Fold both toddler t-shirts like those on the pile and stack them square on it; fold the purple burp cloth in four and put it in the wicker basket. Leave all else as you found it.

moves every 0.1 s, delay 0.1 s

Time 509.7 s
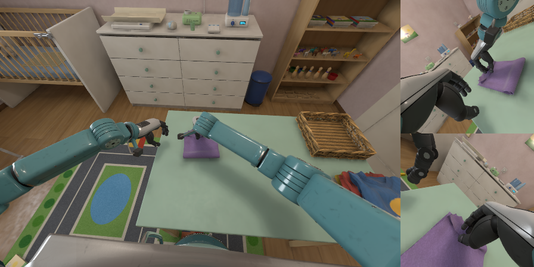C552 R502641356496600503491496600011t515534624i521560626m504560626e562588282 L465627341521597512454520414036t515479624i521427625m504428625e390582266

R499507500
R499507500e499497502
R499507501e500495504
R499506501e500495504
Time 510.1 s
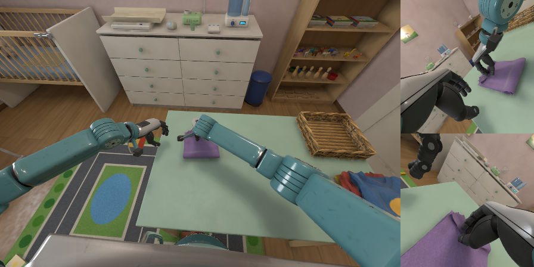C552 R501644356496600503491496600011t515534624i521560626m504560626e561588282 L465627341521597512454520414036t515479624i521427625m504428625e390582266

R499505500e499497503
R499503501e500497503
Re500498502
hold
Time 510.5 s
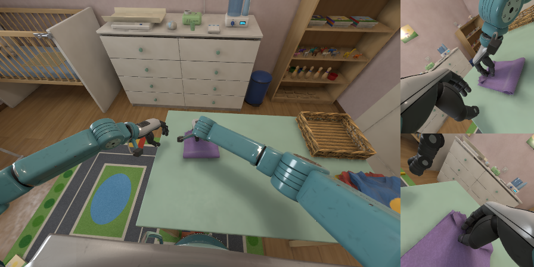C552 R501646357496600504491496600011t515533624i521560626m504560625e561586284 L465627341521597512454520414036t515479624i521427625m504428625e390582266

Rm500501500
Ri501500500
hold
Rm500501500
hold
Rt500497499i500502499m501504500
R500501501t500491499i500509499m501511500
R500501502t500483499i500516499m501518500e499495503
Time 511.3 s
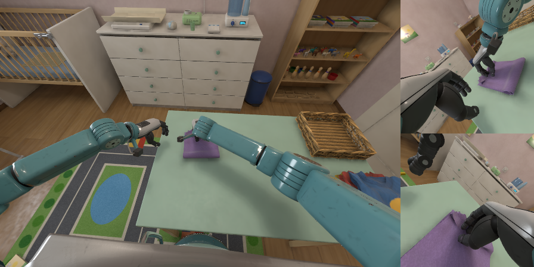C552 R501646357496600503491496600014t515533624i522561625m504562625e561586284 L465627341521597512454520414036t515479624i521427625m504428625e390582266

R499500503t500476500i500518501m500521500e499493505
R500500504t501476499i499515500m500519499e499493505
R499500504t501482499i499507501m500514500e498494505
R500501504m500505500e498494504
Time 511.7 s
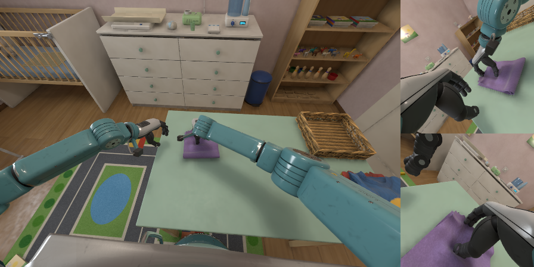C552 R501646358496600503491496600058t516509623i521580625m505585624e560584286 L465628341521597512454520414036t515479624i521427625m504428625e390582266

R500500503t500506501i500495500m499498501e498495504
R499500503t500521500i500489499m499492500e498495504
R500500503499500500500t501531497i500484497m500489499e498495504
R500500504t501528496i500486497m500491499e498495504
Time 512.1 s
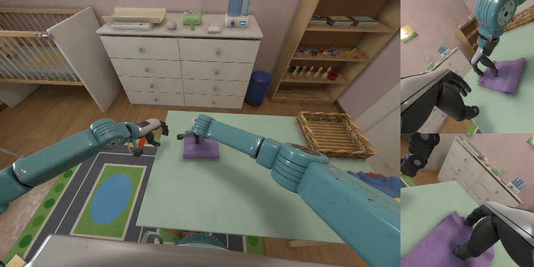C552 R500646359496600503491497600048t516515624i521574625m504583625e559581288 L465628341521597512454520414036t515479624i521427625m504428625e390582266

R500500504i500490498m500491499e497495503
R500500504t500504500i500496500m500494500e497494503
R499500503t499478504i500516503m500504502
R499500503i500518503
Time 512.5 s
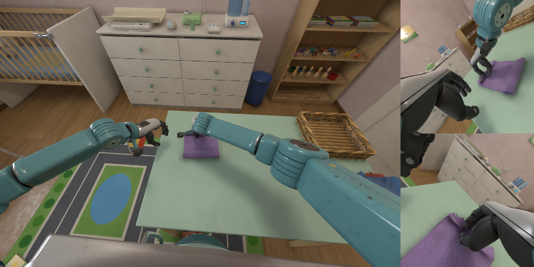C552 R500646361496600502491497600017t516536621i521563623m504573624e558579289 L465627341521597512454520414036t515479624i521427625m504428625e390582266

hold
Rt499489501m500503500
Rt499493500
R501501500
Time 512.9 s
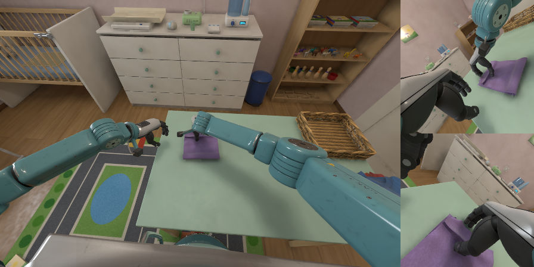C552 R500646362496600502491497600051t515514625i521580626m504580626e557578289 L465628341521597512454520414036t515479624i521427625m504428625e390582266

Rt500496500
hold
Rt500498500
Rt500499500
Rt499500500
hold
R500501500t500501500
hold
R500499500t500505500i500496500m500496500 L501501500500500501500t500504500i500496500m500496500
R500495500 L504502498500499501500
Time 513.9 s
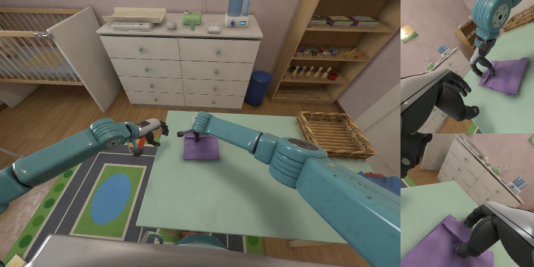C552 R500646362496600502491498600053t515512624i521580626m504581626e557579289 L465628341521597512454520414036t515479624i521427625m504428625e390582266

R500489500t500505500m500496500 L507502495499499501500
R500483500t500507499i500496499m500498499e508491506 L510504493498498502500
R500482500t500501500i501500500m500499500e508489507 L512505492498497502500
R501485500500499500500i500501500 L514505492498497502500
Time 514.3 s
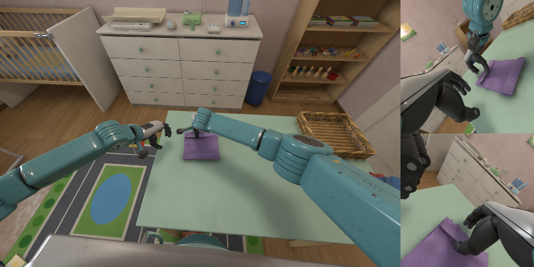C552 R500641362496600503491497600042t515519624i521575625m504576625e560577290 L468629339518598511456518412044t515483624i521424625m504424625e392584266

R502489498500498501500t500499500 L514504492498497502500
R506493494500497501500 L514504493498497502500
R510496490500496501500 L513503494498497501500
R513497486500495501500 L512503495498497501500
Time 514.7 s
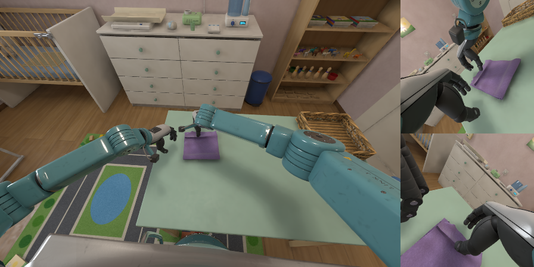C552 R502636360495600503487497599043t515518624i521576625m504576625e565575292 L474631336515599509459514410044t515483624i521424625m504424625e397589267

R516497482501495501500 L512503495498498501500
R518498479501495501500 L512502496499498501500
R518499478500496501500 L512501496499497502500
R518499478500496501500 L512502496498497502500
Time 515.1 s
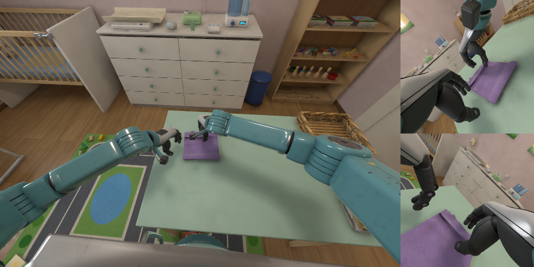C552 R509635352493600504480495598043t515518624i521576625m504576625e578577289 L479632334513599507463511408044t515483624i521424625m504424625e402593268

R516499478500495501500 L513503497498497501500
R514500478500495501500 L514504498499498501500
R512501478499495501500e522498492 L516505498499499501500e515505507
R510502476499494501500 L519505498498499501500
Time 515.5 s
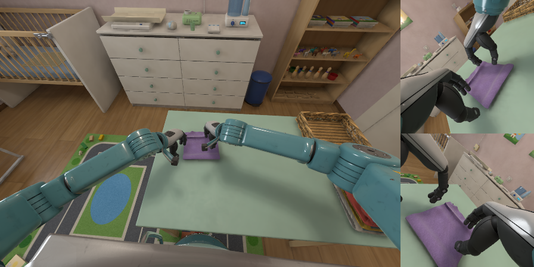C552 R515635342492600504474494596043t515518624i521576625m504576625e590578285 L485633332511599505466508406044t515483624i521424625m504424625e408596269

R509503477499494501500 L520506498497500501500
R508505479499494500500 L518507498
R505508486499495500500 L512509499499500501500
R502510494499497500500 L506511499499500500500
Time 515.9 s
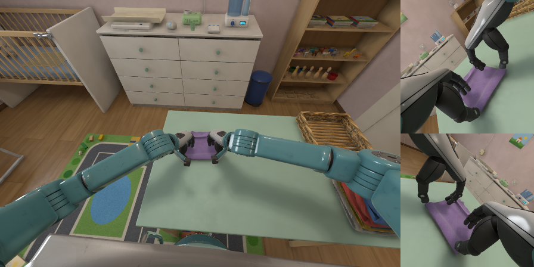C552 R519636333491600502465495594043t515518624i521576625m504576625e598578280 L493636331510600502466505406044t515483624i521424625m504424625e415599272

R500511499499498500500 L502511500
R499511500 L500510500
R500508500 L500506500
R500504500
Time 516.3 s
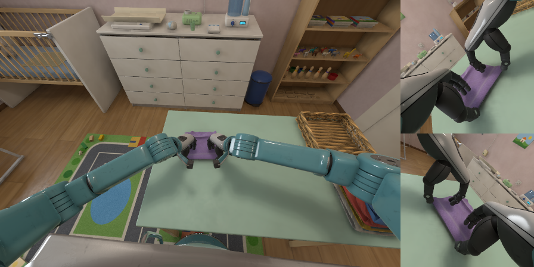C552 R519641332491600501463496593043t515518624i521576625m504576625e599579279 L494641331510600501466504406044t515483624i521424625m504424625e417600271

L499501500
hold
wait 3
R500499500
hold
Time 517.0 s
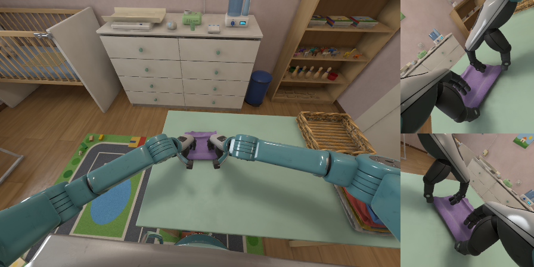C552 R519642332491600501463496593043t515518624i521576625m504576625e598580279 L493641331510600501466504406044t515483624i521424625m504424625e417600271

R500499501
hold
hold
R500502500 L500501500
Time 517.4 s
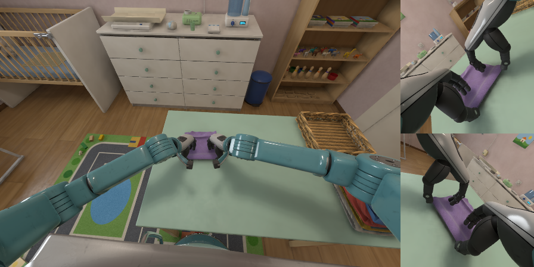C552 R519641332491600501463496593043t515518624i521576625m504576625e598580279 L493641331510600501466504406044t515483624i521424625m504424625e417600271

R500503500 L500503500
R500505499 L501506500
R500507499 L501507500
R500508500 L500508500
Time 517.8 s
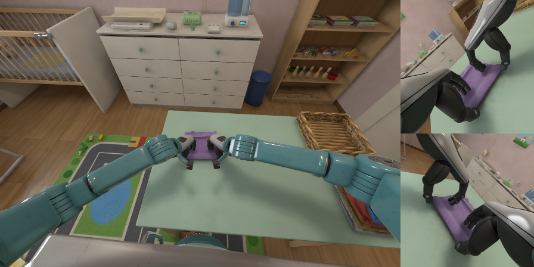C552 R519642332491600501463496593043t515518624i521576625m504576625e598580279 L493642331510600501466504406044t515483624i521424625m504424625e417600271

R499508500 L500508500
R500507500 L500506500
R500505500 L500504500
hold
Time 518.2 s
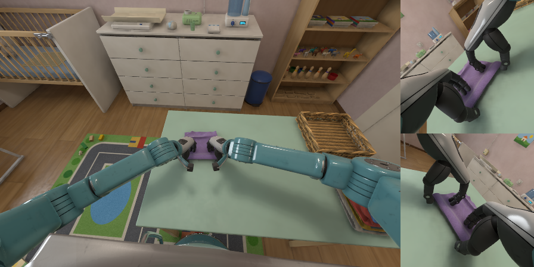C552 R519646332491600501463496593043t515518624i521576625m504576625e597582278 L494645331510600501466504406044t515483624i521424625m504424625e418601270

hold
hold
R500501501t500504500i500495500m500495500 Lt500495500i500504500m500505500
R500501501501500501500 L501500501
R499501502t500504500i500495500m500495500 L501500502501500500500t500495500i500504500m500505500
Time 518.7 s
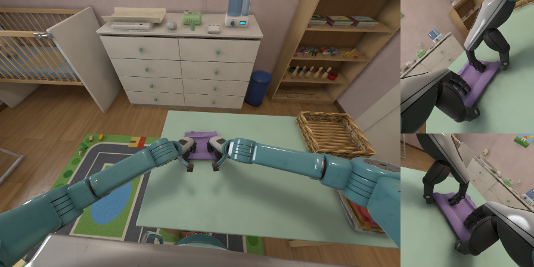C552 R519646332490600501463495593039t515519624i521574626m504574625e597582278 L493646331510600501466504406040t515481624i521425625m504426625e418601270

R499501502t500504500i500495500m500495500 L501501503t500496500i500504500m500505500
R499501502501501500500i500495500m500495500 L501501502501500500500m500505500
R499501502t500503500i500495500m500495500 L501500502t500497500i500504500m500505500
R499501502t500503500i500494500m500495500 L501500502501500499500t500497500i500503500m500505500
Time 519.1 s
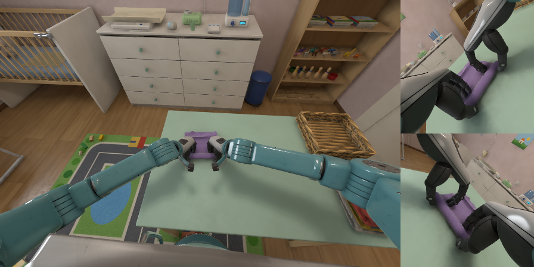C552 R519646333490599503464493593030t516524624i521568626m504569625e597583278 L494646332510599503466506406030t515476624i521430625m504432625e418601270

R499501502501500501500t500503500i500494500m500495500 Lt500497500i500503500m500505500
Rt499504500i500494500m500495500 L500501502t500497500i500503500m500505500
R500501501i500494500m500495500 L500501502501499500500t500497500i500503500m500505500
R499501502500500500500t500504500i500494500m500495500 L501501502t500496500i500503500m500505500
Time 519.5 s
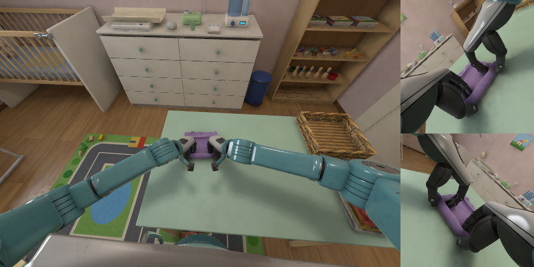C552 R518646334489599504464492593021t515527624i521561626m504564625e596583277 L494646334511599504466507406023t515473624i521434625m504437625e418601270

R499501502501500500500t500504500i500494500m500495500e499498502 L501501502501500500500i500503500m500505500
R500501502t500504500i500493500m500495500 L500501502t500496500i500504500m500506499
R500501502t500505500i500493499m500494500 L500501502501500499500t499496500m500506499
R499502502501500501500t500505500i500492499m500494500 L500501502t499496500i500504500
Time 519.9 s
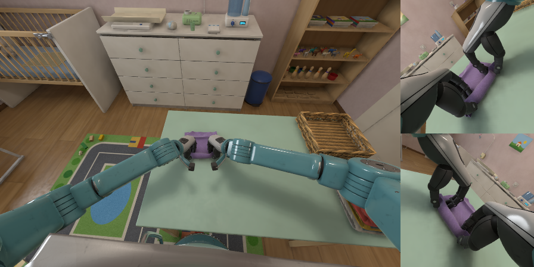C552 R518646335489599505464491593012t515530625i521555627m504560626e596583278 L495646334511599505466509406014t516469624i521438625m504442625e419602270

R500502502t500506500i500493498m500494499 L500501502501500500500t500496500i500504500m500505500
Rt500507499m500494499 Lt500495500m500504500
Rt499502499m500494499 L500501501t500494500i500504500m500505500
Rm500495500 Lt500493500i500504501m500505500
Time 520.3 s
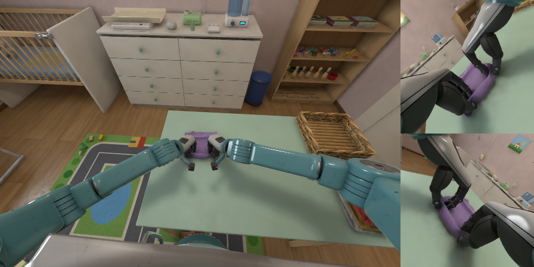C552 R517646336488599507464489593005t516532625i521551626m504554626e596583278 L495646335512599507467510406008t516467625i521442625m504446626e419602270

Rm500497500 Lt499492499i500504500m500506499
Rt500511497i499496498m500498498 Lt499497499i500506500m500506500
R501503500t501518495i499492497m500496497 Li500507499m500501499
Rt502523493i499489495m500494496 Li500507499
